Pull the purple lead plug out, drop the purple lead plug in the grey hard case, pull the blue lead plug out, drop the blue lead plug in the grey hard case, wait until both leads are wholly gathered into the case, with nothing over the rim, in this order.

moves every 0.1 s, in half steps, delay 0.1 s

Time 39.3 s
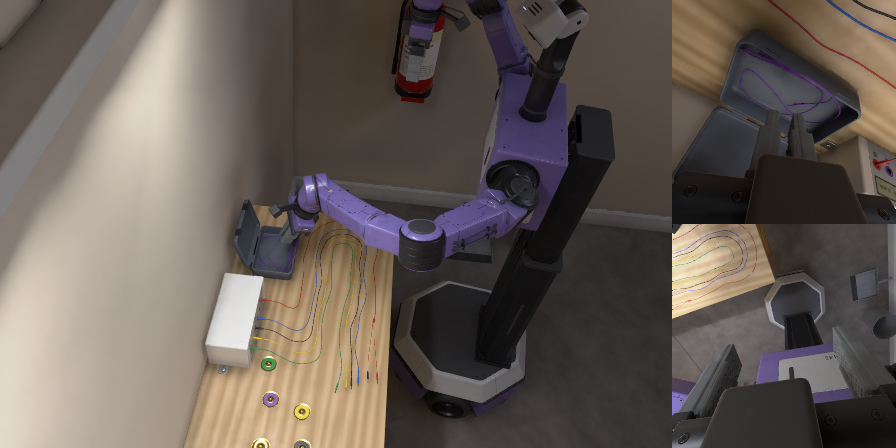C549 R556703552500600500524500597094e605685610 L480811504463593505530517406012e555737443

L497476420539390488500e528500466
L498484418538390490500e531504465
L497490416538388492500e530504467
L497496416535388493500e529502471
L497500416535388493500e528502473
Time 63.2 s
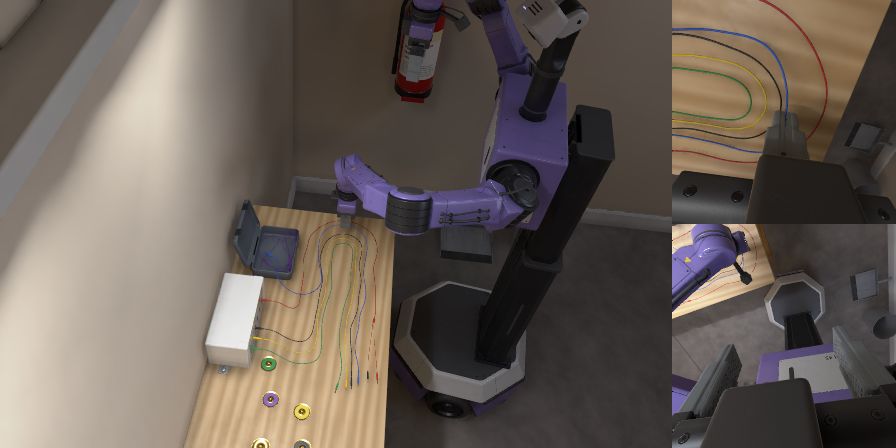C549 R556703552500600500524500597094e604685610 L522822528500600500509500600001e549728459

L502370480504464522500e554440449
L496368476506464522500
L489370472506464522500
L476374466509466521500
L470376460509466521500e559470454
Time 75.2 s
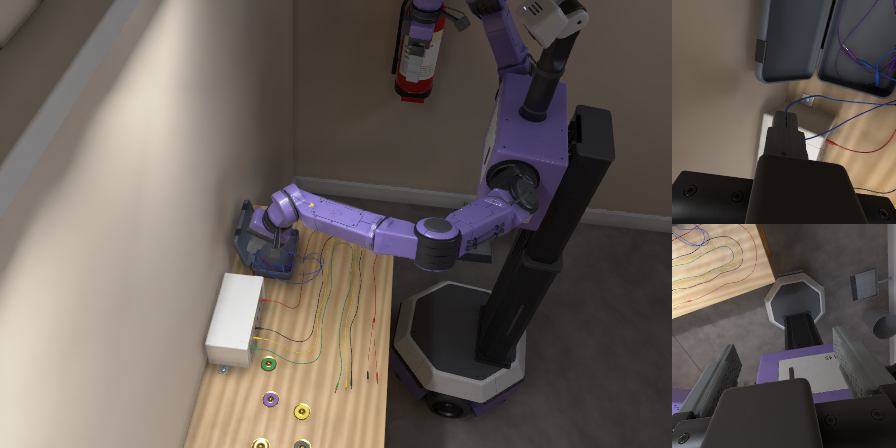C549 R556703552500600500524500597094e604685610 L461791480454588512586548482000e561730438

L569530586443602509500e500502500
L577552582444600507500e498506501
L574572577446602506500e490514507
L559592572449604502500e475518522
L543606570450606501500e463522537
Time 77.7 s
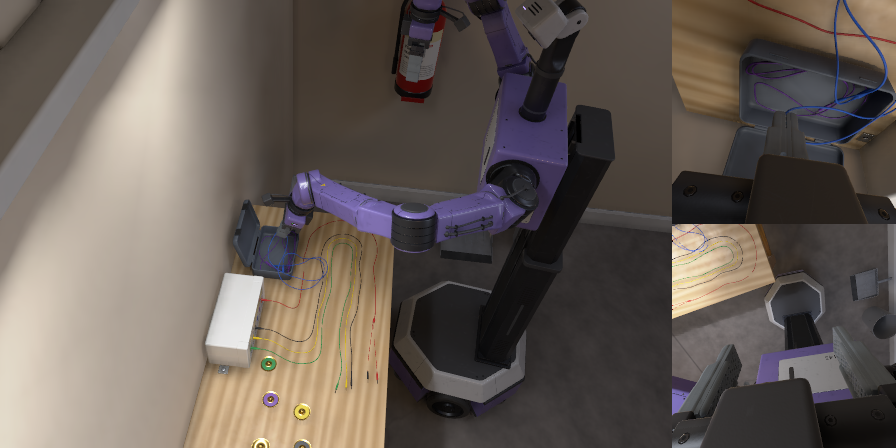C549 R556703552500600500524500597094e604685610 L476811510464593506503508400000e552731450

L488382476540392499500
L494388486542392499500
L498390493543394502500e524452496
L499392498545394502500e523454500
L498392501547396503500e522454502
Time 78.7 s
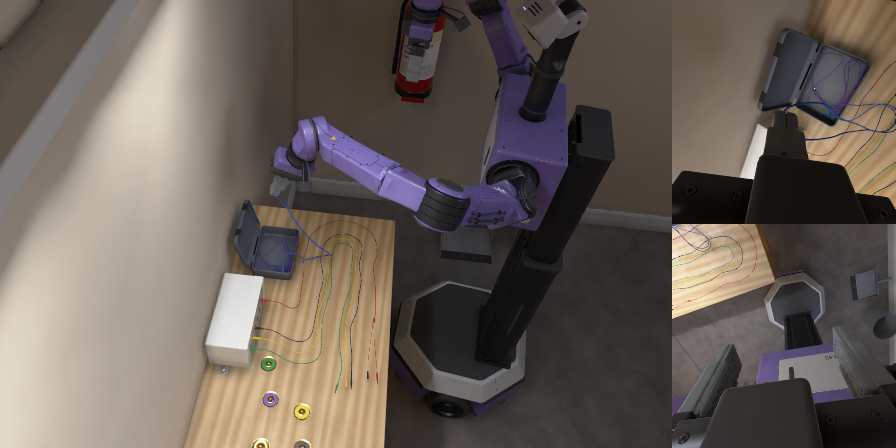C549 R556703552500600500524500597094e604685610 L473764506455589505588544516000e562711449

L487400523548414505500
L483410531544424506500
L478422542538438506500
L476432549533448507500
L474438555531454507500
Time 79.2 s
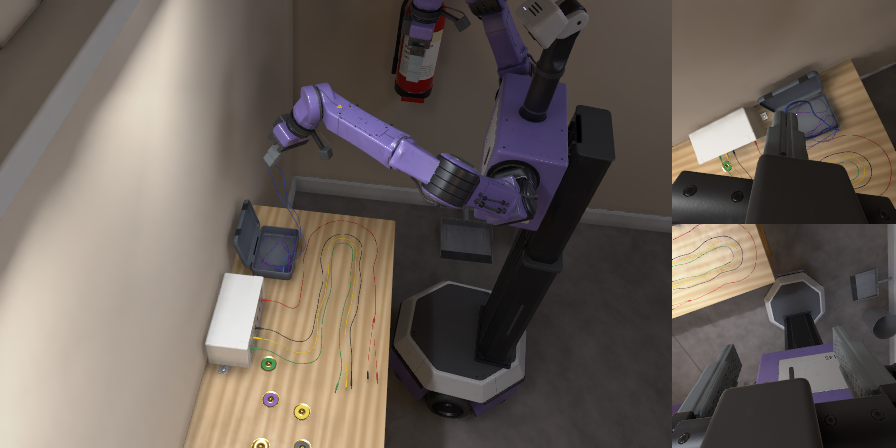C549 R556703552500600500524500597094e605685610 L470743511448585505558530576000e565701457

L474440557529456508500
L476440558529458508500
L476442558529458508500
L474442557531460507500e489492563
L474444555529462506500e489498561
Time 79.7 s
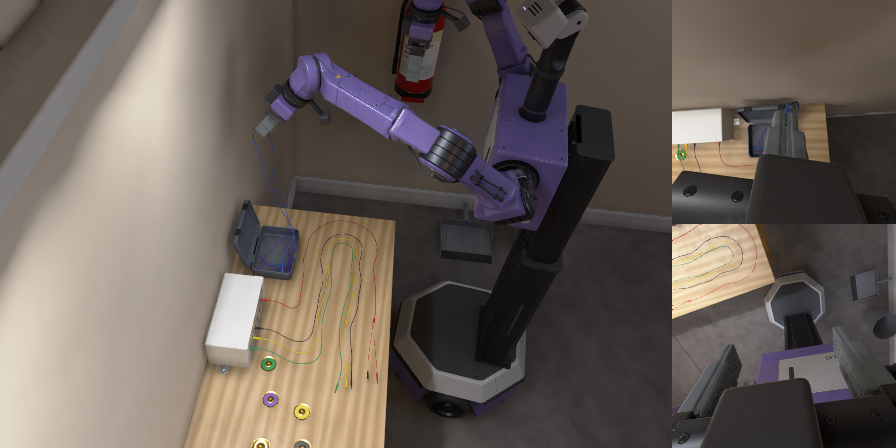C549 R556703552500600500524500597094e605685610 L465730522443582505528514595000e564695471

L482460541521474506500
L490480520512486503500
hold
L501498498
hold
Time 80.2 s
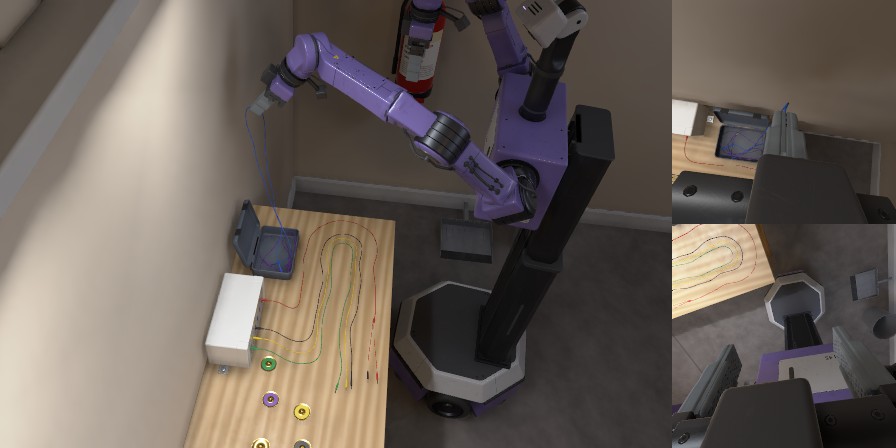C549 R556704552500600500524500597094e604685610 L461723530440579506511500599000e562695479

hold
hold
hold
hold
hold
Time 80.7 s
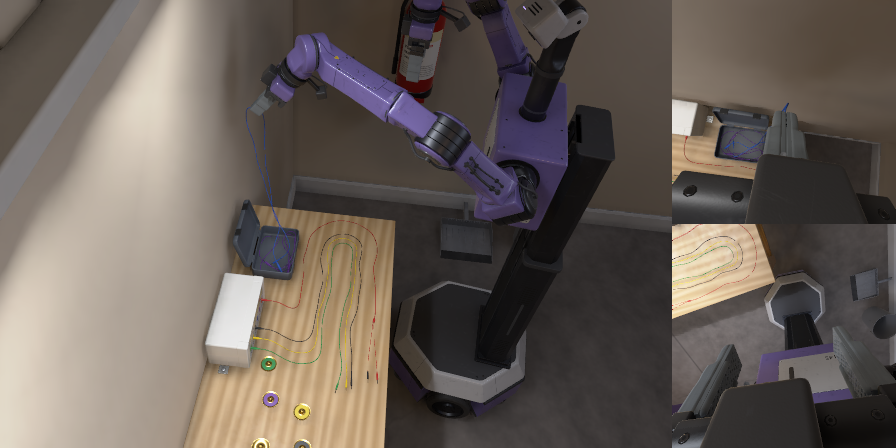C549 R556703552500600500524500597094e604685610 L462723530439579506511500599000e563695479

hold
hold
hold
hold
hold
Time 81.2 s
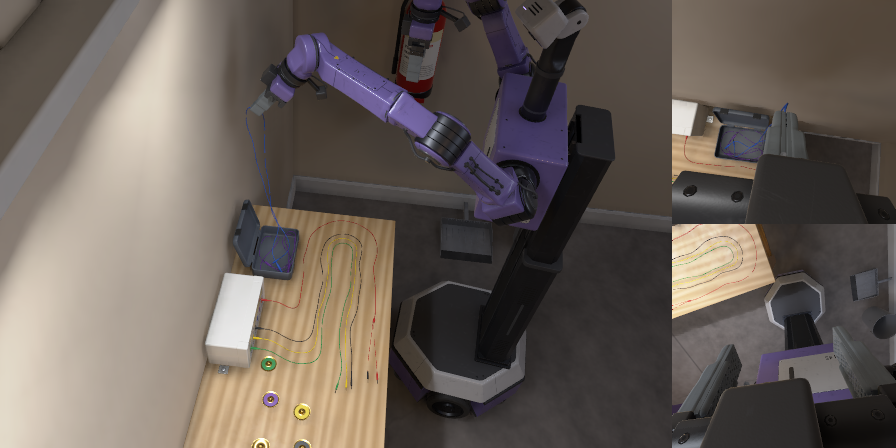C549 R556703552500600500524500597094e604685610 L462723530439579506511500599000e563695479

hold
hold
hold
hold
hold
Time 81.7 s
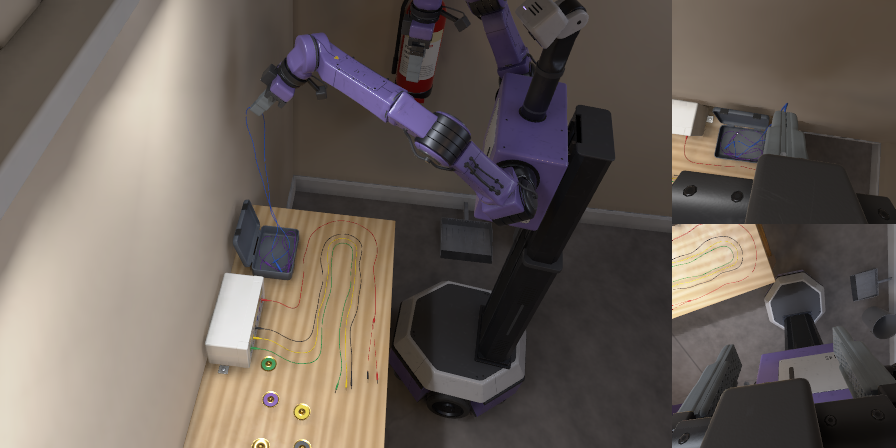C549 R556703552500600500524500597094e604685610 L462723530439579506511500599000e563695479

hold
hold
hold
hold
hold
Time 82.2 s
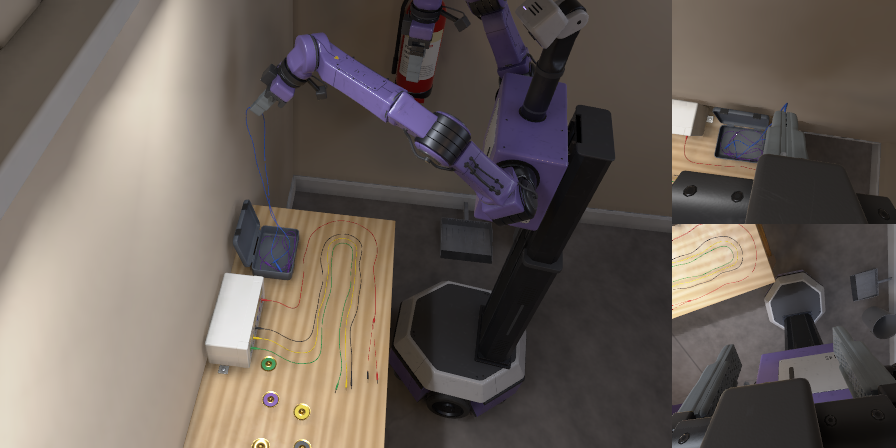C549 R556703552500600500524500597094e604685610 L462723530439579506511500599000e563695479

hold
hold
hold
hold
hold
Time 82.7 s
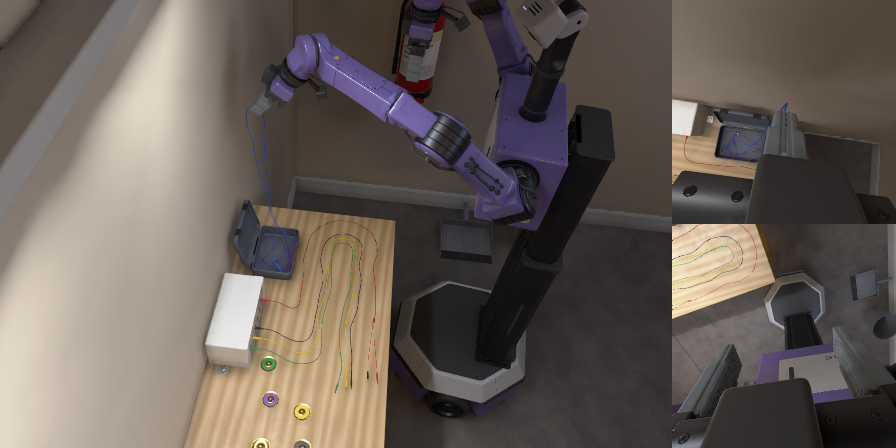C549 R556703552500600500524500597094e604685610 L462723530439579506511500599000e563695479

hold
hold
hold
hold
hold
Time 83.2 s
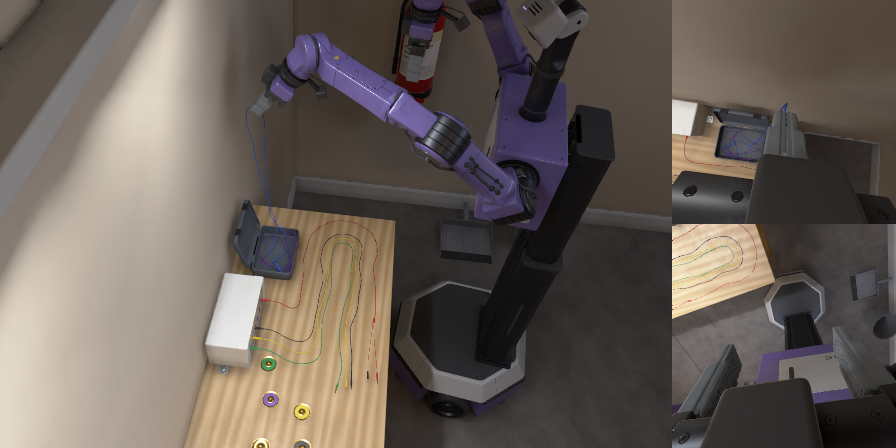C549 R556703552500600500524500597094e604685610 L462723530439579506511500599000e563695479

hold
hold
hold
hold
hold
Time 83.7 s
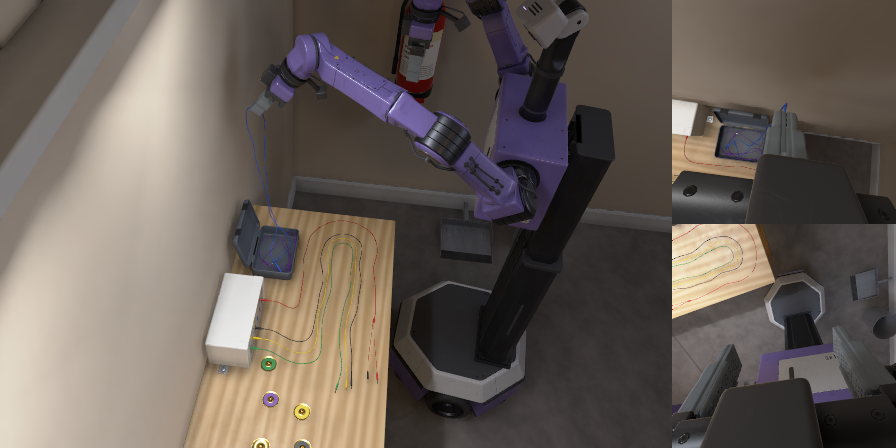C549 R556703552500600500524500597094e604685610 L462723530439579506511500599000e563695479

hold
hold
hold
hold
hold
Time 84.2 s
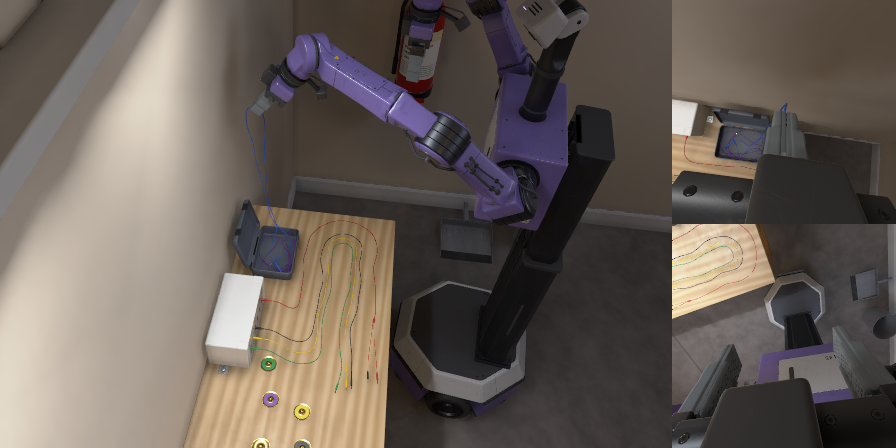C549 R556703552500600500524500597094e604685610 L462723530439579506511500599000e563695479

hold
hold
hold
hold
hold
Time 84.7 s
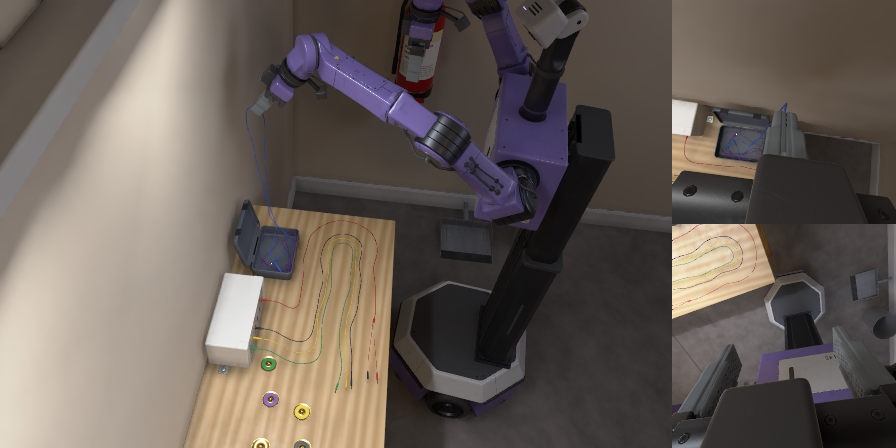C549 R556703552500600500524500597094e604685610 L462723530439579506511500599000e563695479

hold
hold
hold
hold
hold
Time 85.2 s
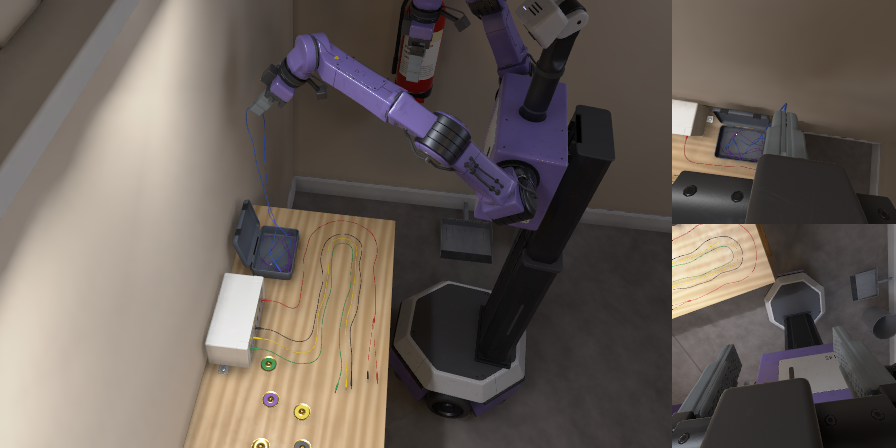C549 R556703552500600500524500597094e604685610 L462723530439579506511500599000e563695479

hold
hold
hold
hold
hold
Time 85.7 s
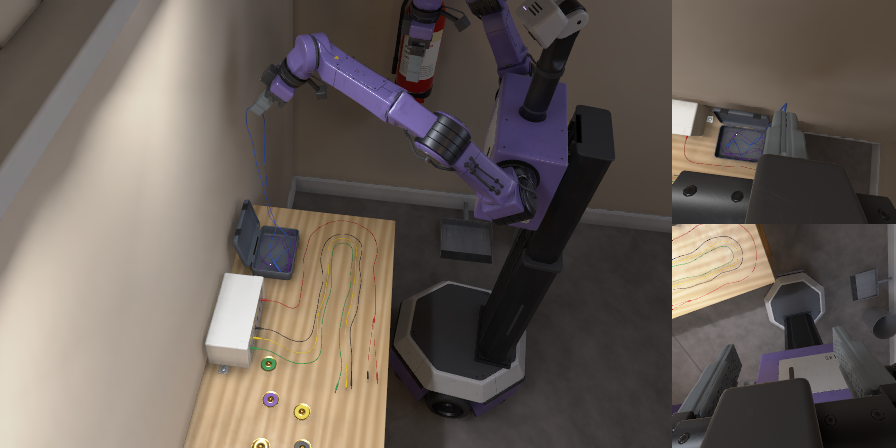C549 R556703552500600500524500597094e604685610 L462723530439579506511500599000e563695479

hold
hold
hold
L497484497501498502500
L491470493501498504500
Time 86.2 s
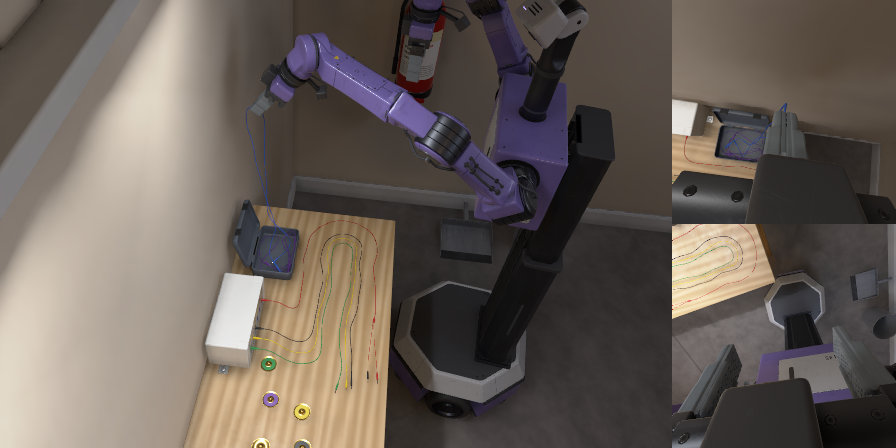C549 R556703552500600500524500597094e604685610 L462723530439579506511500599000e563695479

L490458491500498506500
L492456492500500506500
L494454492500500508500
L494456492500500508500
L495468495
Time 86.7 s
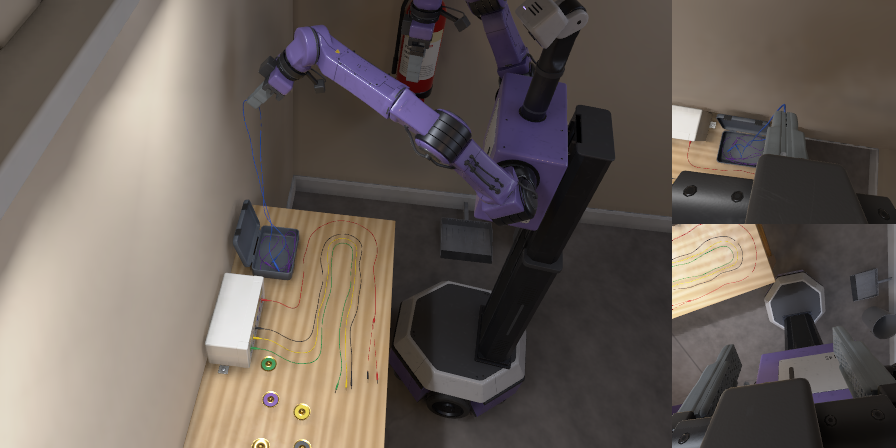C549 R556703552500600500524500597094e604685610 L460716528436577506510500600000e563694480

hold
hold
hold
hold
hold
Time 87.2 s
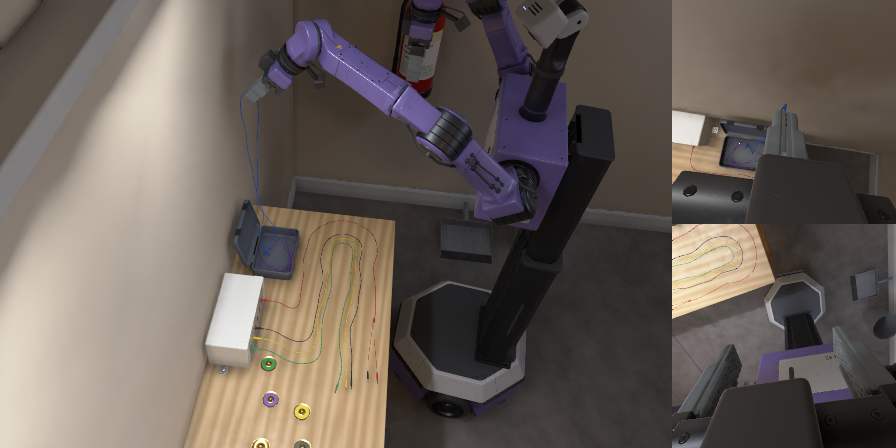C549 R556703552500600500524500597094e604685610 L459712527434575506510500600000e563694481

hold
hold
hold
hold
hold
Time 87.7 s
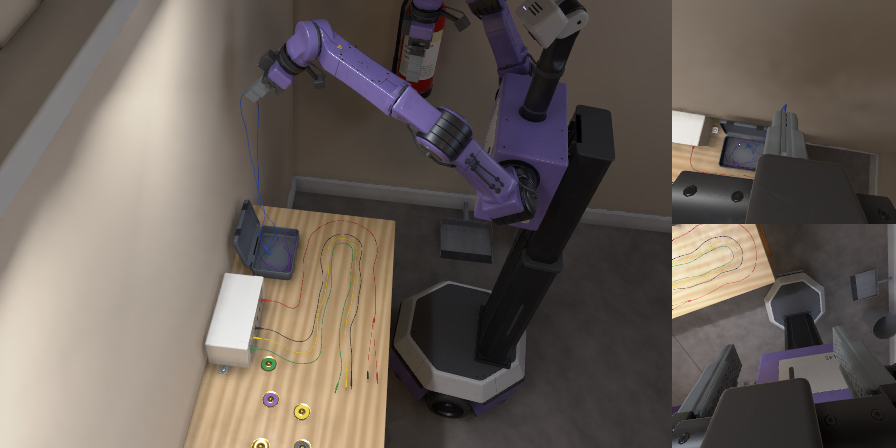C549 R556703552500600500524500597094e604685610 L459712527434575506510500600000e563694481

hold
hold
hold
L504502501502498499500
L512514501514486496500
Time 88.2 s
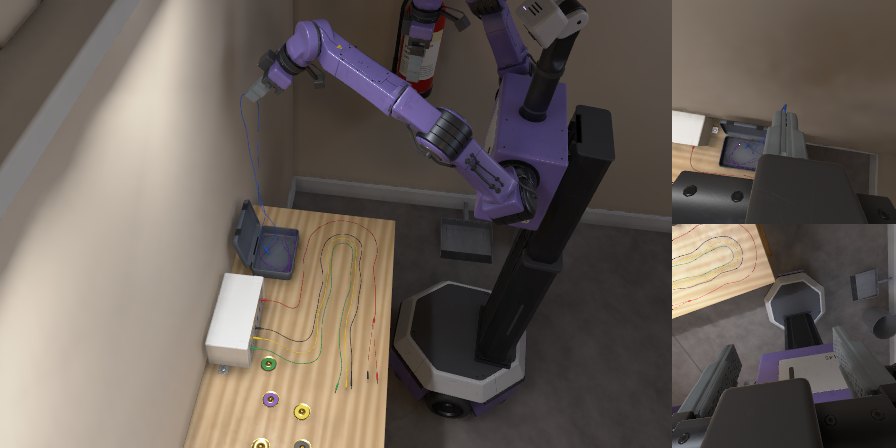C549 R556703552500600500524500597094e604685610 L459712527434575506510500600000e563694481

L524528505527472493500
L538540506534460491500
L549544510534458491500e528480475
L560544502528464489500
L569542492521474491500
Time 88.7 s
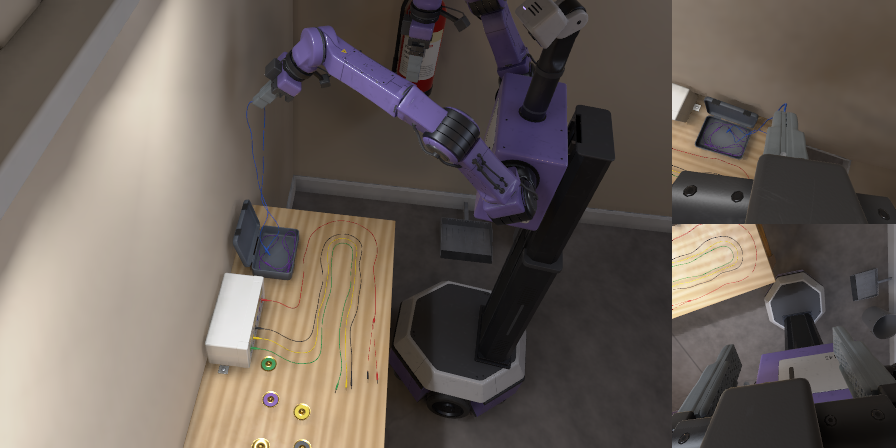C549 R556703552500600500524500597094e604685610 L464717528437577507491484598000e567691478

L580538466510488493500
L587534441500500494500
L587530412487514494500e559500392
L582530392479528494500e543534369
L564536381471542494500e521572352
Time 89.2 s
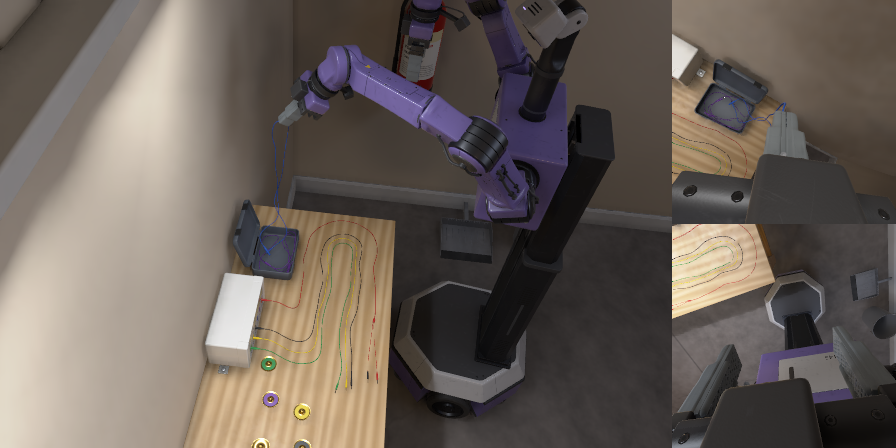C549 R556703552500600500524500597094e604685610 L480725521440579506481478596000e578687464

L545544378462552494500e501604357
L515554380458558494500e484618379
L490564387456560494500e479610411
L468572400457560492500
L454578412459558491500
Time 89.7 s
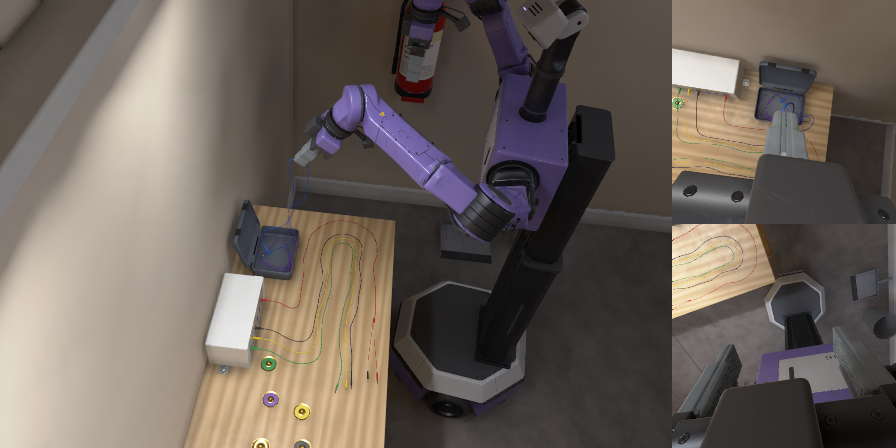C549 R556703552500600500524500597094e605685610 L489734496444583507516502599000e579706436

L448574425463554492500
L447566435469550493500
L456552442474542495500
L466538449478536496500
L481520465486522498500
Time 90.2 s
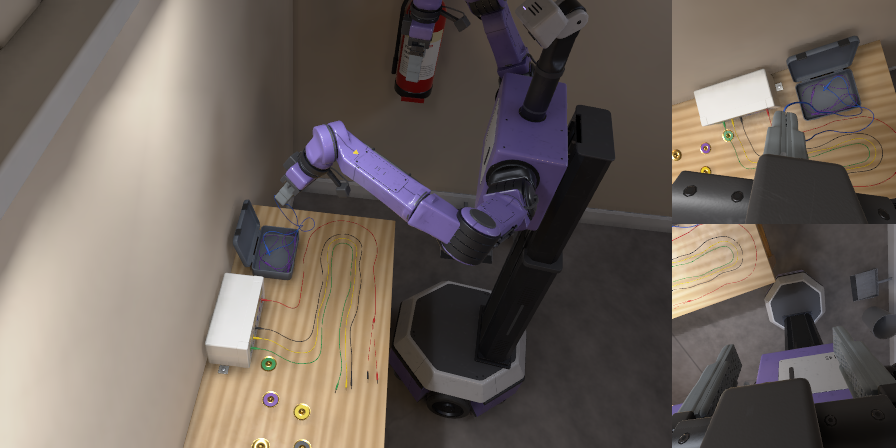C549 R556703552500600500524500597094e604685610 L478749481452587506553524582000e574716432

L493508481
hold
hold
hold
L499500502500500500500
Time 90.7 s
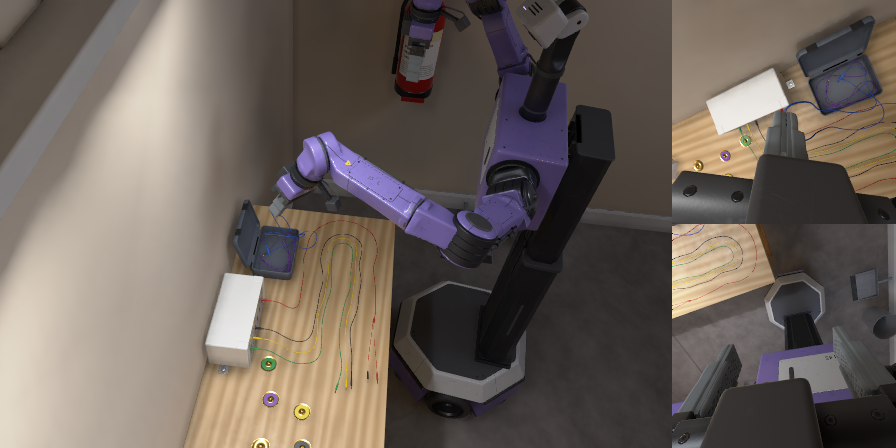C549 R556703552500600500524500597094e604685610 L476752476453588505560528574000e574718432

hold
hold
hold
hold
hold
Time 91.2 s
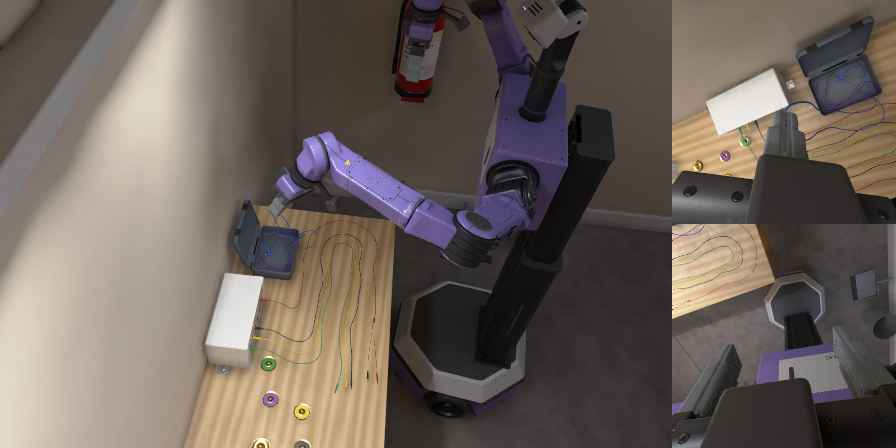C549 R556703552500600500524500597094e604685610 L476752476453588505560528574000e574718432

hold
hold
hold
hold
hold
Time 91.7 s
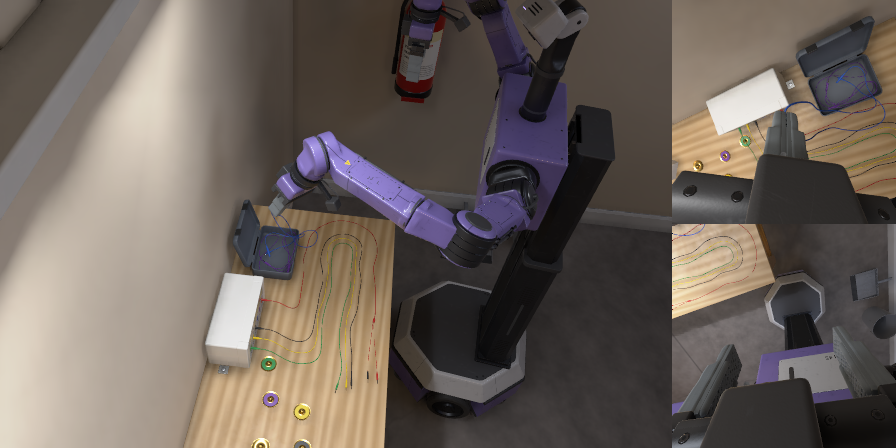C549 R556703552500600500524500597094e604685610 L476752476453588505560528574000e574718432

L485508471492516500500
L468518445482534499500
L446520441471552498500e476516512
L432512462466562501500e458508530
L421498492466564503500
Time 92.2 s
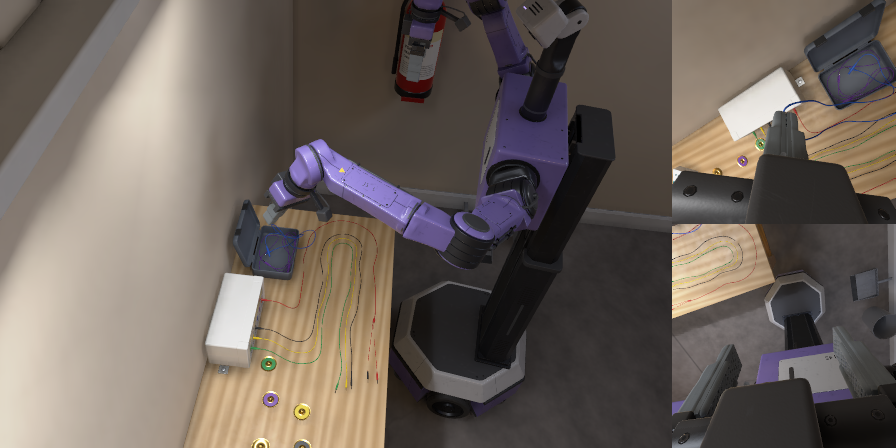C549 R556703552500600500524500597094e604685610 L472754470454589505571533562000e572719432

L420486519467562505500
L429478545471556508500
L443476563475548508500
L466484576479540507500
L487496584482532503500
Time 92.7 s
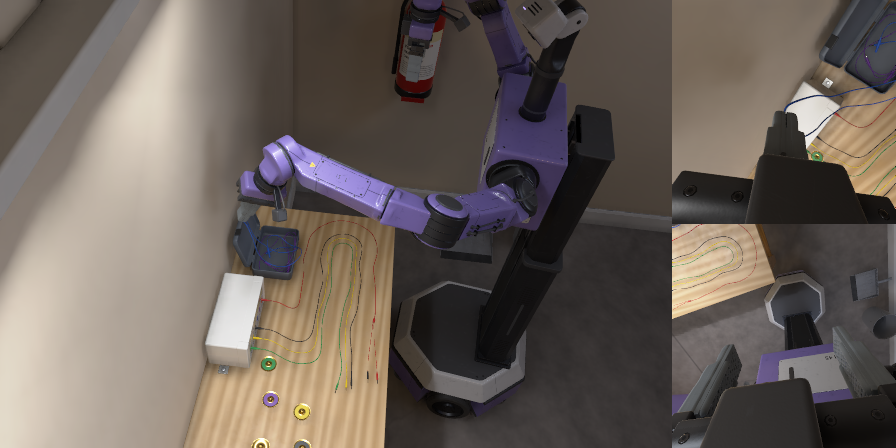C549 R556704552500600500524500597094e605685610 L457752473454588505588545518000e561718445

L503512586485528502500
L511524588484528500500e485500525
L513532587482534499500
L513534587478542498500
L513536589473554499500
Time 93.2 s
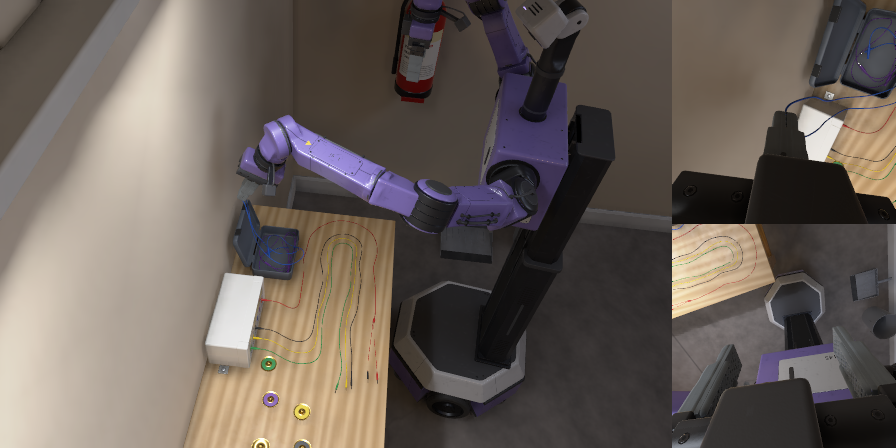C549 R556703552500600500524500597094e604685610 L456754491454589505588546492000e556716452

L514536591469564500500
L514538597463576500500
L515540602458586501500e473514544
L516542600456590502500e473518546
L514548597458588501500e475522545
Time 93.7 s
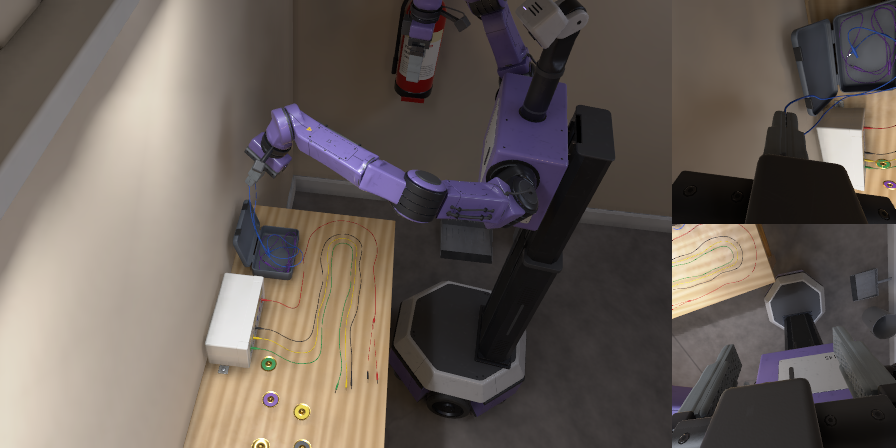C549 R556703552500600500524500597094e604685610 L459762510456590504572538443000e552717460

L515554587463580500500e476524543
L515558579469570500500
L514562568472560503500
L516562561476554506500
L531562552475554508500
